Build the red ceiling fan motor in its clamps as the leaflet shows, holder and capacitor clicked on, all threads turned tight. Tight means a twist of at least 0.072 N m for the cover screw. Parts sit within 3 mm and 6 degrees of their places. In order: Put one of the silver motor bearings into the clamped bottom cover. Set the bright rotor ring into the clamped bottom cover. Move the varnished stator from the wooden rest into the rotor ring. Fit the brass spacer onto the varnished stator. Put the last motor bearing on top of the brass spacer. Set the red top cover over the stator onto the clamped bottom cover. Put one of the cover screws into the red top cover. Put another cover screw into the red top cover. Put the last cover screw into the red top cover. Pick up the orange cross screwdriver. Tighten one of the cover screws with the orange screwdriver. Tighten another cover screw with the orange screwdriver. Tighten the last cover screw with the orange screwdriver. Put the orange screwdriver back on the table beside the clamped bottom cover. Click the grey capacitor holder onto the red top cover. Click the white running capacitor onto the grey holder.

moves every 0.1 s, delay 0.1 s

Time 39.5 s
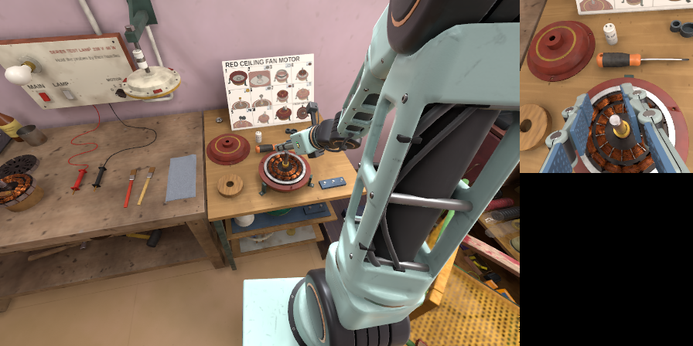C552 R520622381465573559587501550037e530502286

R464493542499503499500
R464495541499503499507
R463497542500503499500e478512523
R463499542501504499500
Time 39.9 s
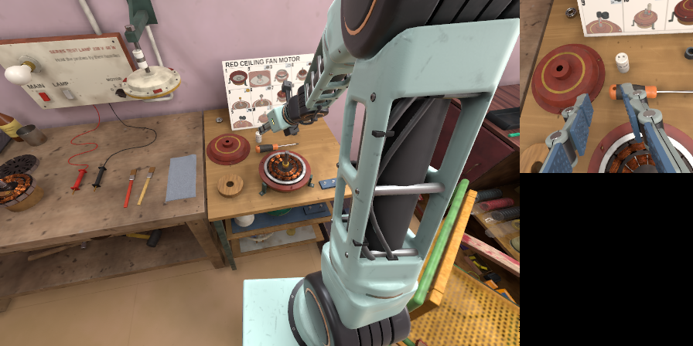C552 R505618398469575559589501546039e524505293

R463502542501504500500
R465503542501503500500
R465505542501503499500
R464507542502504499500
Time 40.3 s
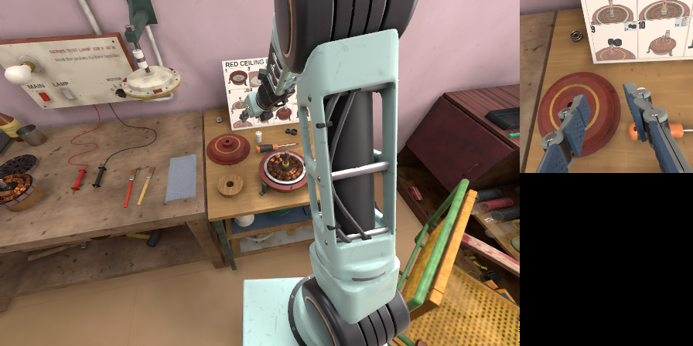C552 R489618416472575560591500542044e513513304

R464510542503504500500
R465513542503503501500
R466516541503503501500
R466519541503504501500
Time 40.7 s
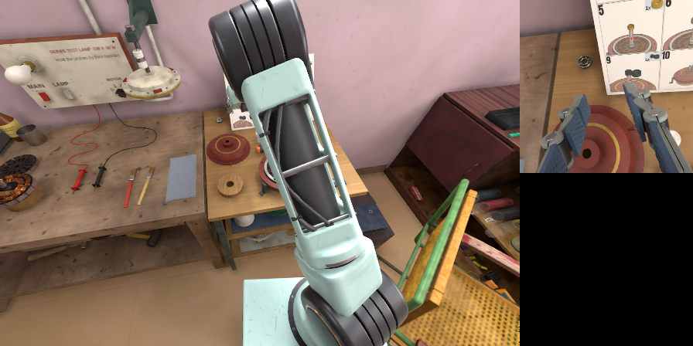C552 R474622434476573563593499538044e497526315

R468523540504504501500
R470528537504503501500
R474534534504503502500
R477539531505502502500
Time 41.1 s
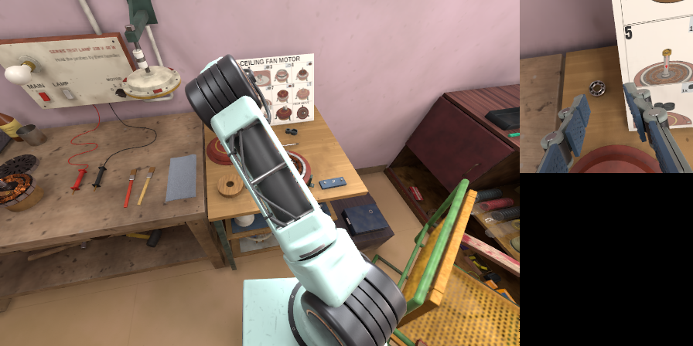C552 R459632451478571567594498533044e484547324

R483543525505502502500
R488544519504502502500
R494534511503502502500
R499523506503501502500
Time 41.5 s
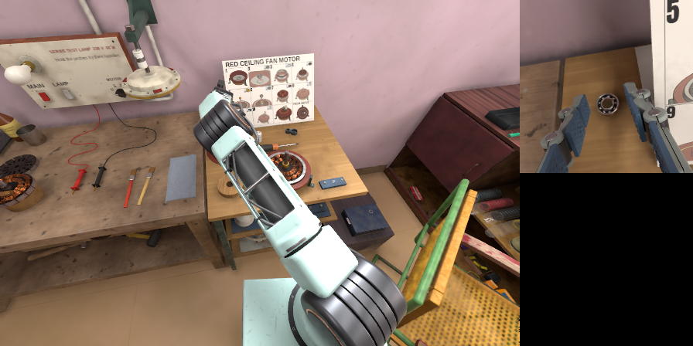C552 R450649462478567571595499530044e481570331

R501510502
hold
R501501500
hold
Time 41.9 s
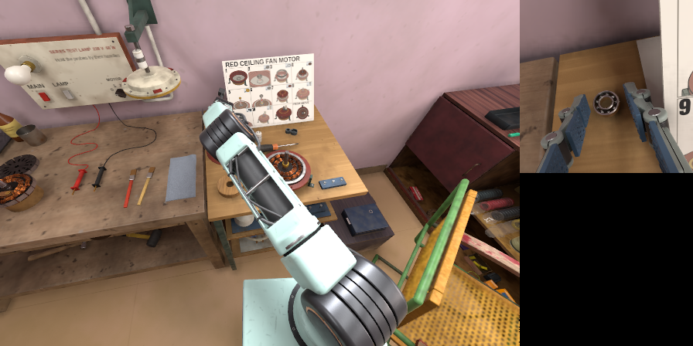C552 R450655463478564573596500529044e482575333

hold
hold
R497505504
R494509507
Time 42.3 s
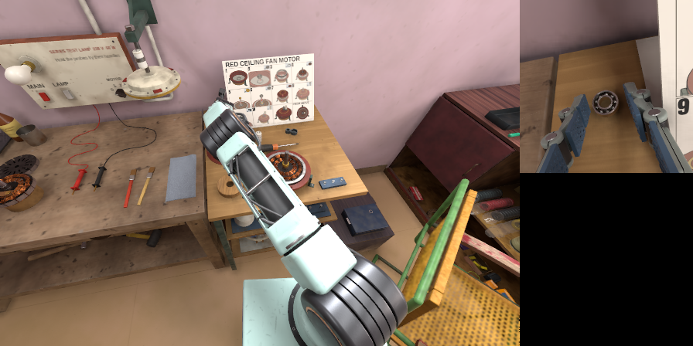C552 R450655463478564573596500529044e483574333

R494512507
R496510505
R499506503500500500500
hold
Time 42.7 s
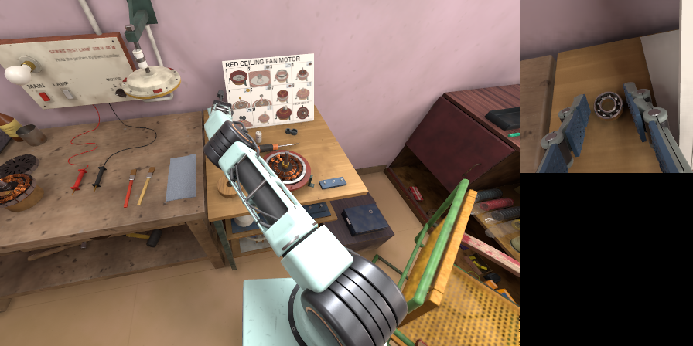C552 R448659466478565573596500529044e483583334

hold
R500500500500500500477
hold
hold
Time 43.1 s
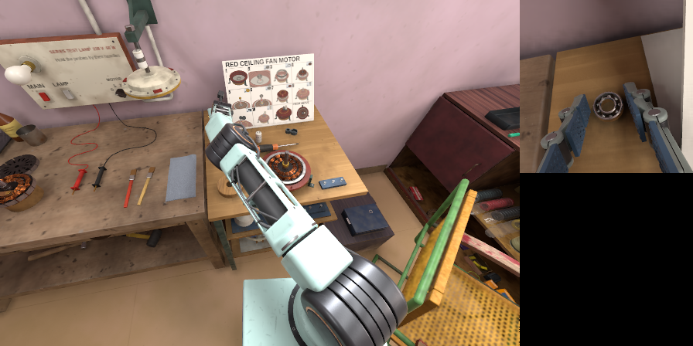C552 R448660466478565573596500529042e483585335

hold
hold
hold
hold
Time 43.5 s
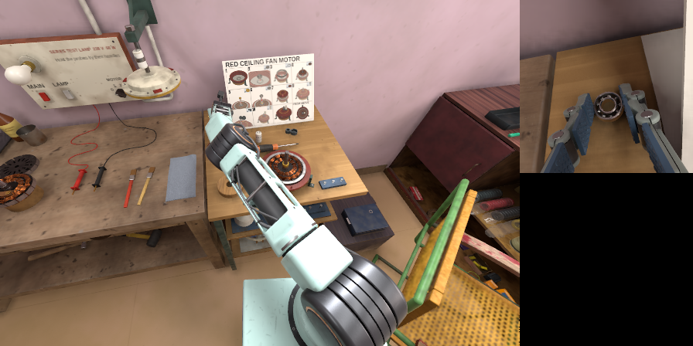C552 R448660466478565573596500529033e483585335

hold
R500496500
R502490499
R507481493498498498500
R513476485496496496500
R521473475494495495500
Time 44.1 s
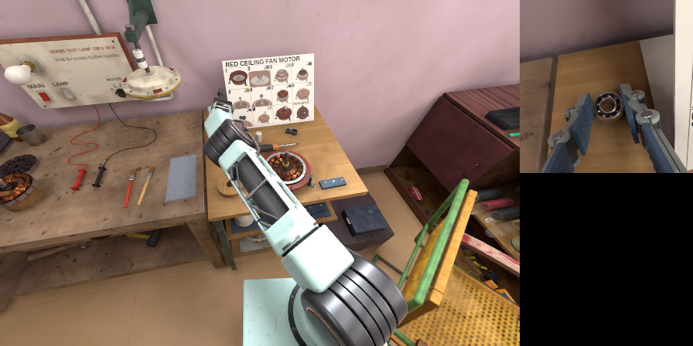C552 R449656465478566572595499530033e483579334

R527474467492494495500
R531475464492493496500
R533477463492492497500e519448487
R533480462493491498500
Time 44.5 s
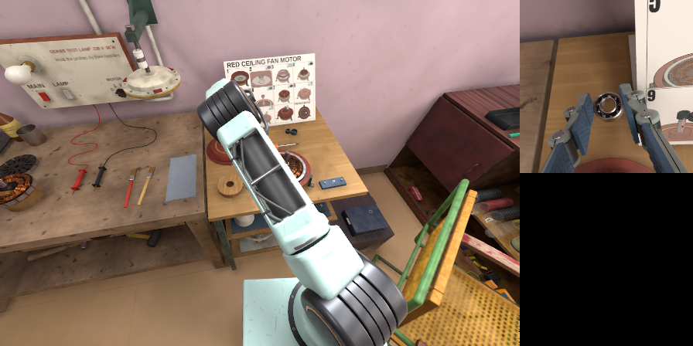C552 R460645453476573564592496538033e487555329

R533481461493491498500
R533481461494491499500
R533481462495491500500
R534482462496491500500
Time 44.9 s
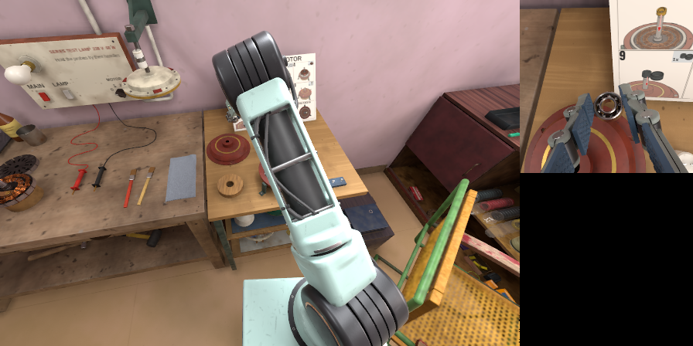C552 R473636436471578555586497550033e498535323

R534483461496491501500
R534484460497490502500
R535484461498490503500
R535485461499491504500
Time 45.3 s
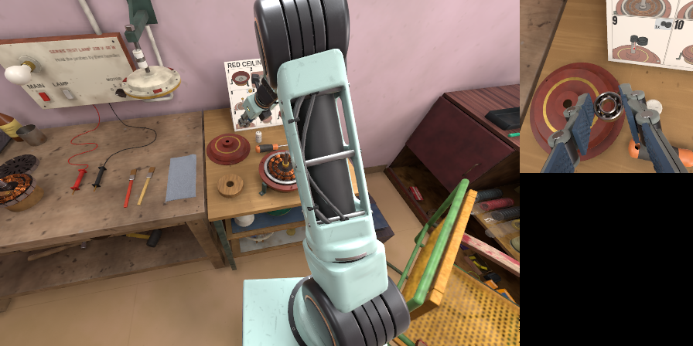C552 R488629420463580547579500561033e512521315

R535485461500491504500e525480480
R534486461502491504500
R534487460503492505500
R535489460503492505500
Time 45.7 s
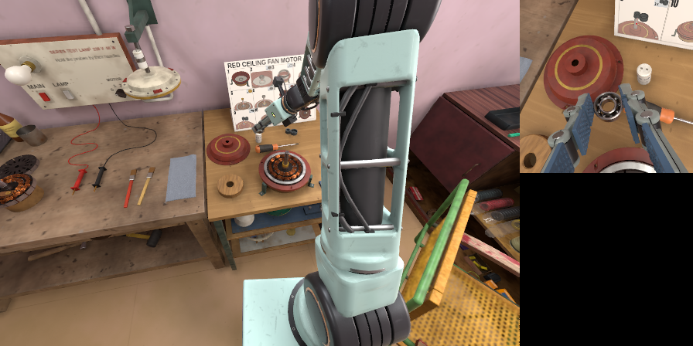C552 R502622403453577543570503571033e524512306

R535490460504492505500
R535492460505492505500
R534495461506493505500
R527503470505495505500
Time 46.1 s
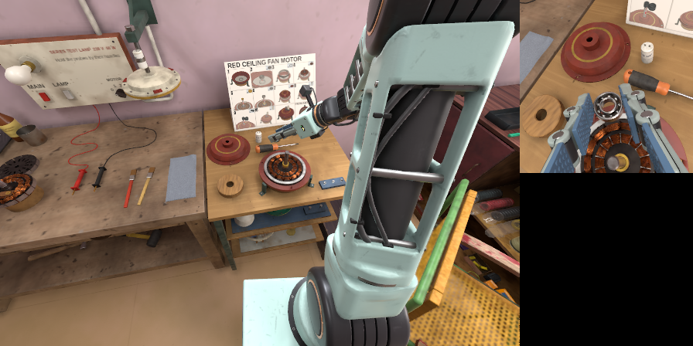C552 R517618385443570543562502579033e533507298

R517509481504496503500
R509509491
hold
hold
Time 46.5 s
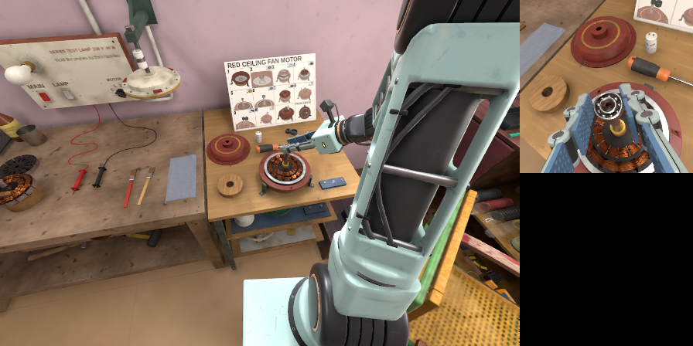C552 R525620376438565544557500582033e538507298

hold
R500504500
R499508500499500500500
R499511500
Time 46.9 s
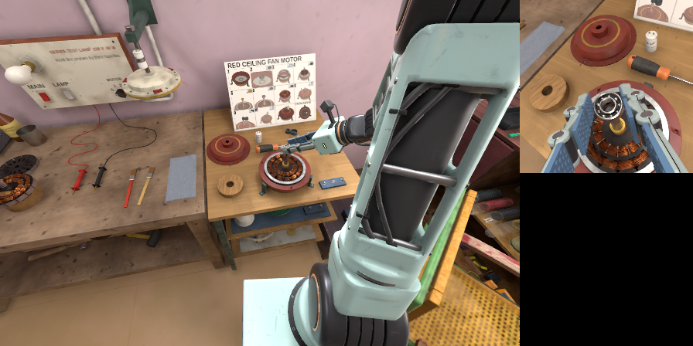C552 R525621376438565543557500582033e538507299

R500511500
R500515500
R500518500
R500521500
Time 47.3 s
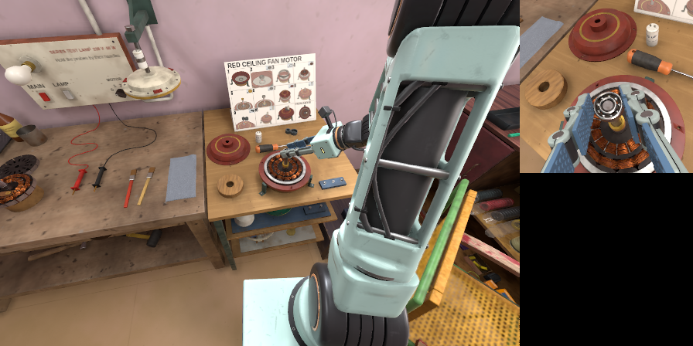C552 R525626376438565543557500582033e539510303

R500520500
R500519500
R500517500
R500511500
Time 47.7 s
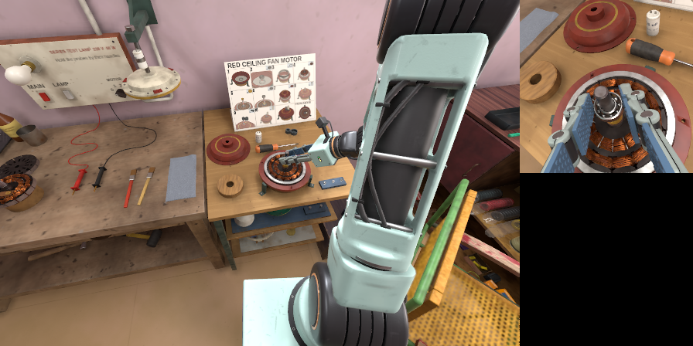C552 R525635376438565543557501582033e541514309

hold
hold
R500500500500500500514
hold
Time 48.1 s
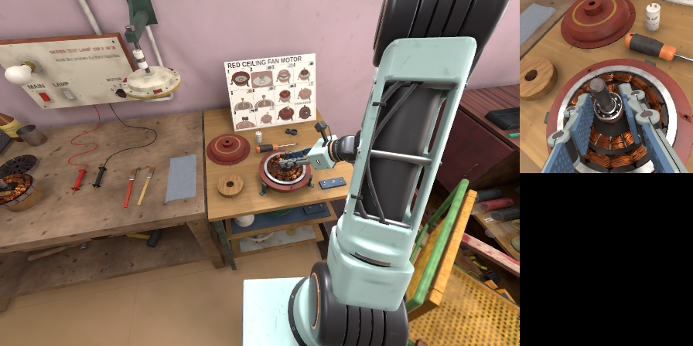C552 R525638376438565543557500582033e541516311

hold
hold
hold
hold
R500489500
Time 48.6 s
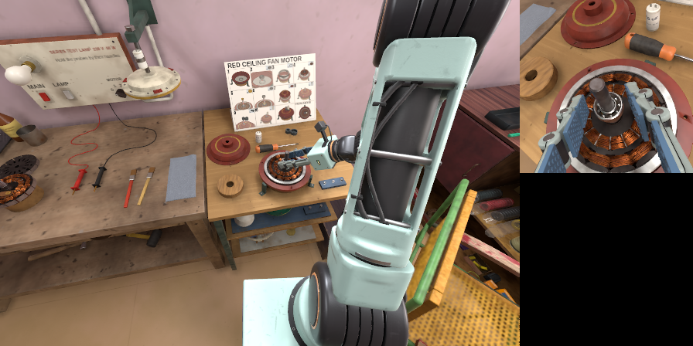C552 R525638376438565543557500582048e542516311

R500478500
R500473499
R497475501
R486479511
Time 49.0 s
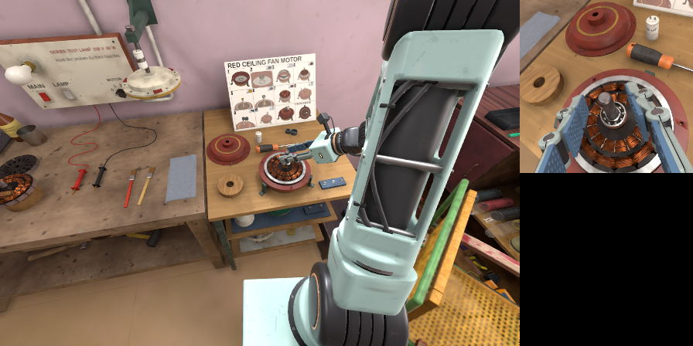C552 R525629376438565543557500582048e540512306

R473485520499499499500
R461496527498499498500
R456505530499500498514
R456512531e480511519
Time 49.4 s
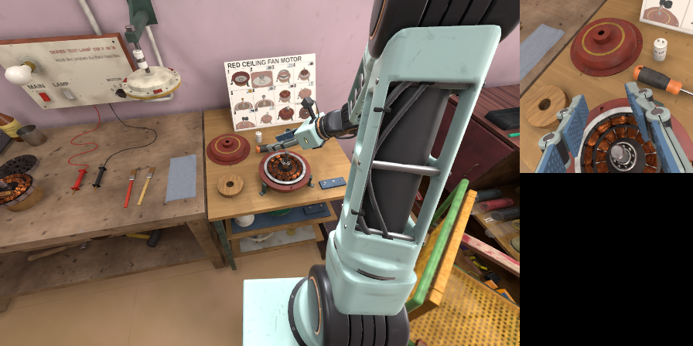C552 R512624385438567541556501583048e535510303

R456514531500500499500
R457516530
R457518530
R458520530
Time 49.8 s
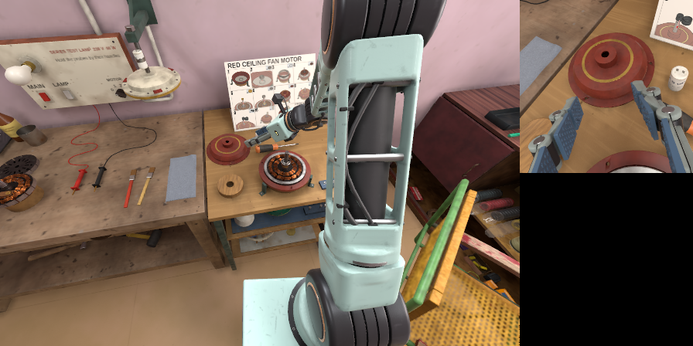C552 R493631398439568540556501583062e527515312

R458521530
R459524528502500501500
R462526527
R472524521
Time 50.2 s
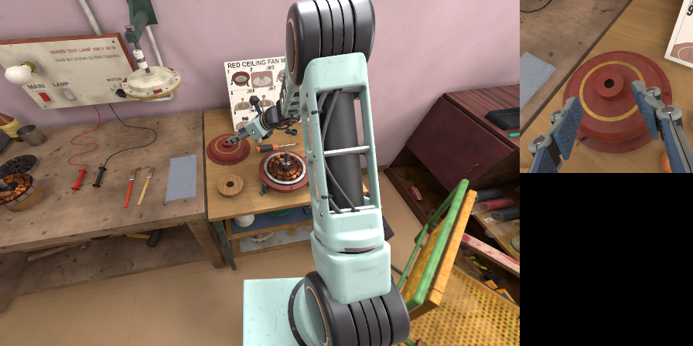C552 R475640411438567540555501583062e520526323

R482519513501501501500
R491511506
hold
hold
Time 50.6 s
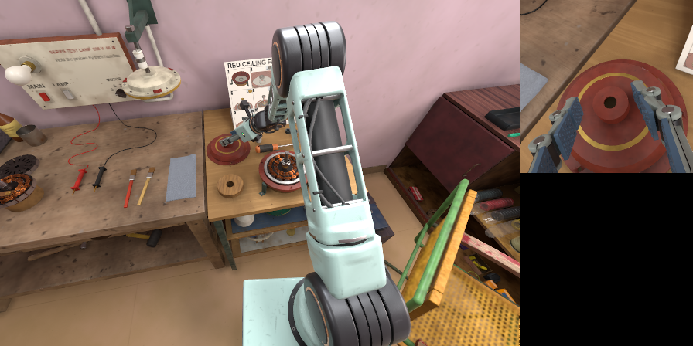C552 R468647416438567541556501583062e516534329

hold
hold
hold
R499507502501500500500
R497513504
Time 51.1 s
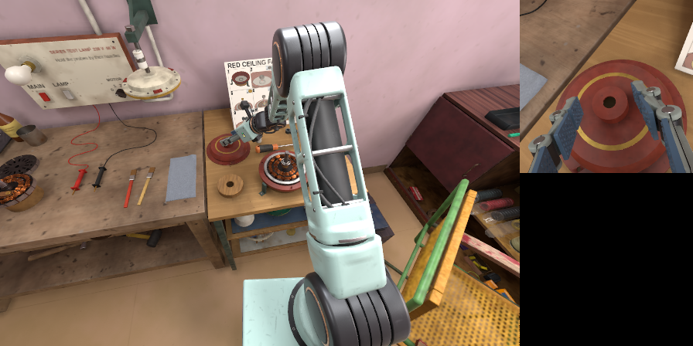C552 R468647416438566541556501583062e516534329

R495515504
R495512503
R497507501
hold
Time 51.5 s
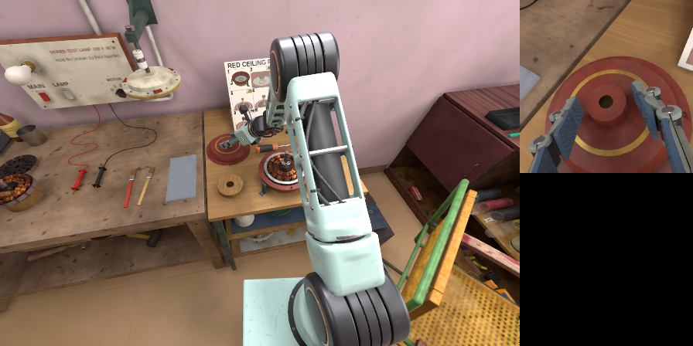C552 R466652417438566542556500583062e515538332

R500500500
R500500500500500500470
hold
hold
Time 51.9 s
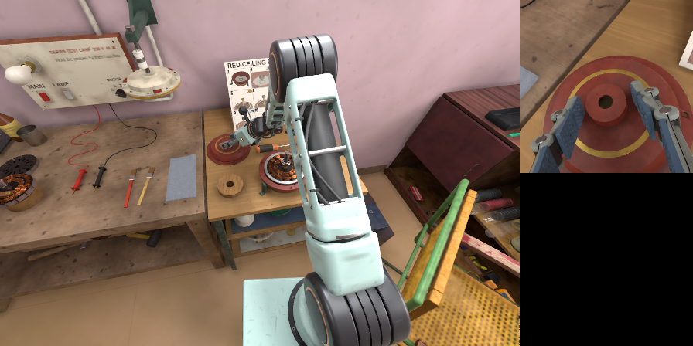C552 R466653417438566542556500583054e515539332

hold
hold
hold
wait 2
R500495500
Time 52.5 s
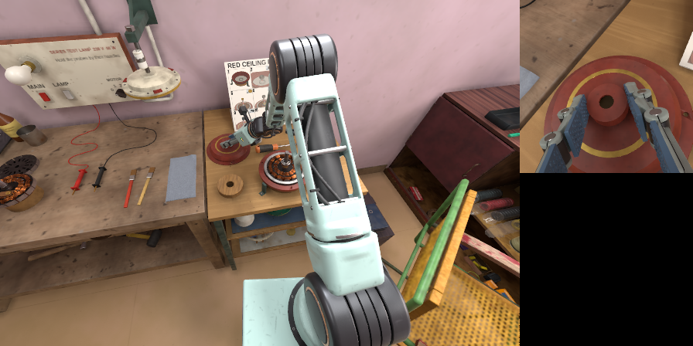C552 R466653417438566542556500583045e515539332

R500489500e497493494
R502478498e497486489
R506470495500500499500
R515463490
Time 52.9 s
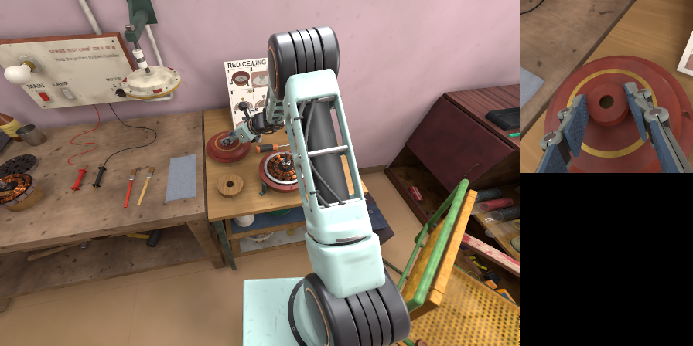C552 R467647417438566542556500583045e515536330

R522460485499500499500
R529462480
R532465478
R534468477500500500500
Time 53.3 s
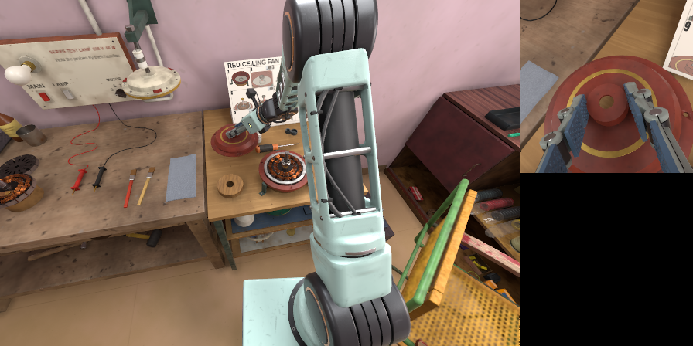C552 R477631410439568541556500583045e518523319

R536471476
R537474474499500500500
R539476473
R539478473
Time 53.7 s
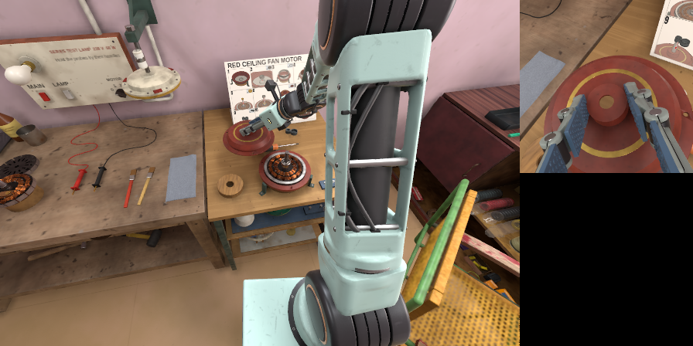C552 R492619399440568541557500582045e525513307

R540481473500500501500
R541485472
R542488471501500501500
R541495471501500501500
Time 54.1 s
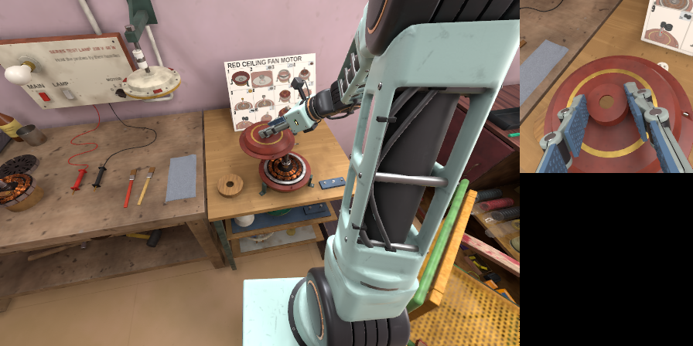C552 R509612387440568542557500582045e531506296

R539503473501500502500
R531517479
R520528487500500501500
R509528494
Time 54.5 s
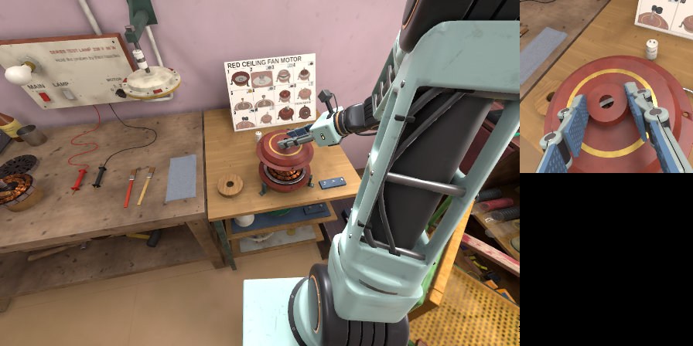C552 R524616377438566543557500582045e536505293

R503522498500500500500
R500512499
hold
hold
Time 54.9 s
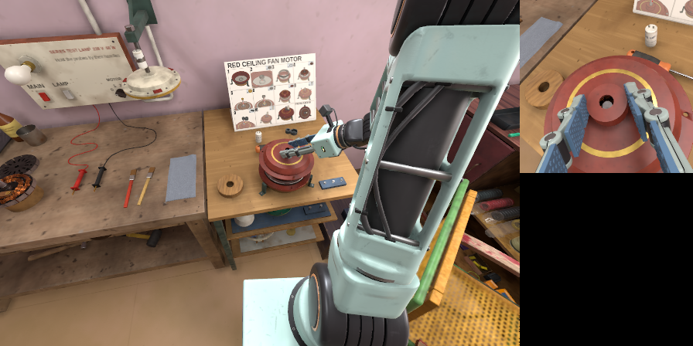C552 R525624376438566543557500582045e539509300

hold
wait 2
R500503499
R500507499499500500500
R500510500
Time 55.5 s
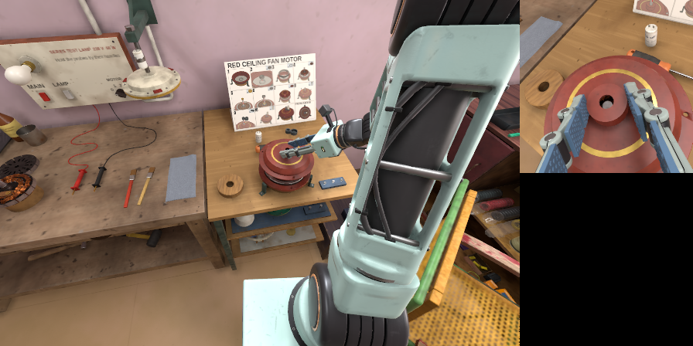C552 R525625376438566543557500582045e539509301

R500510500
R500513499e498507511
R500515500e499508513
R500515500
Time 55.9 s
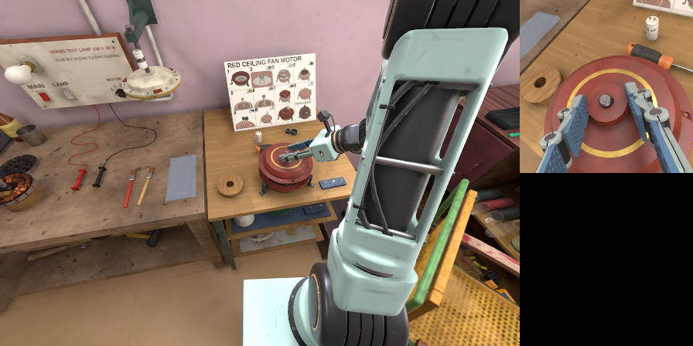C552 R525630376438566542557501582045e539511305

R501513500
R500510499
R500508499
R500507500
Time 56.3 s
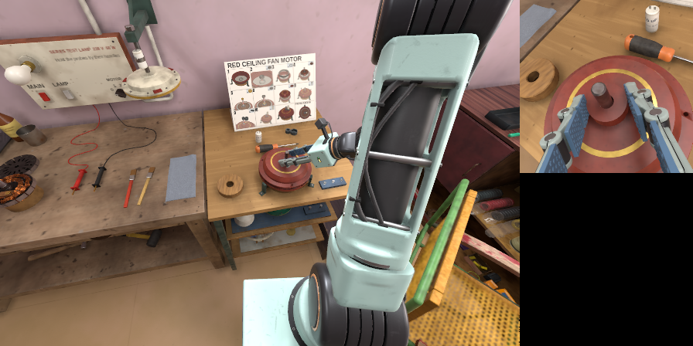C552 R525636376438566542557501582045e540514310

R500506500
hold
hold
R500499500500500500500
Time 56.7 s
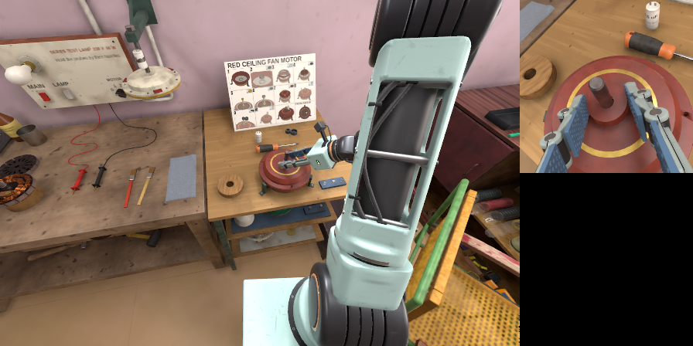C552 R525638376438566543557500582045e540516312

hold
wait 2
R500500500500500500513
hold
hold
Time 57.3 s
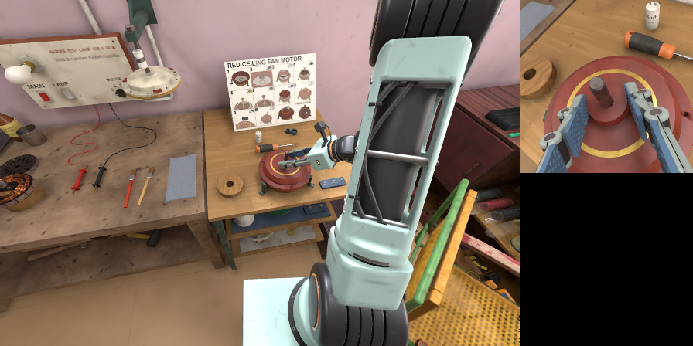C552 R525638376438566543557500582048e540516311

hold
hold
hold
R500490500
R500479500499500500500
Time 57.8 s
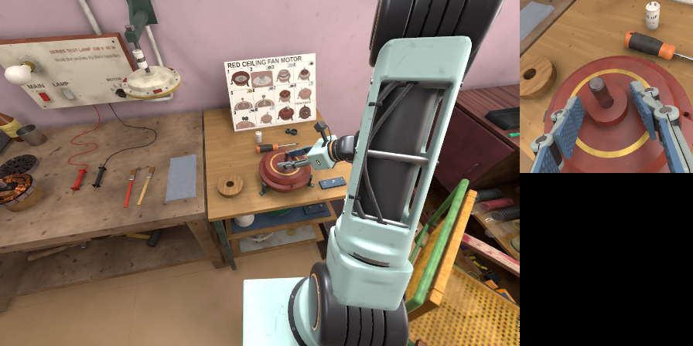C552 R525638376438566543557500582059e540516311

R500473499
R502475499499500499461
R515483497495498492500
R530493494490496485500
